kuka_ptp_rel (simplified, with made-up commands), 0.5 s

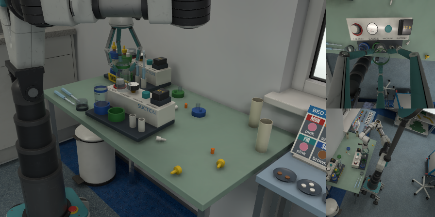R joints 95 53 -86 135 -84 94 11, 300 -142 1025, 1 -1 -100, -32 -95 0, 45, tips 0 -29 198, 25 15 199, -25 14 199. Torso joints 382. Base. Camera -241 -1096 1394, 55 72 -44, 80 -59 3

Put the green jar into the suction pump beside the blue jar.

PTP_REL {A1 -4.15, A2 -1.14, A3 -4.55, A4 1.30, A5 -7.56, A6 -3.24, A7 3.15}
GRIP(30.5)
SET_torso({t1 -1.3})
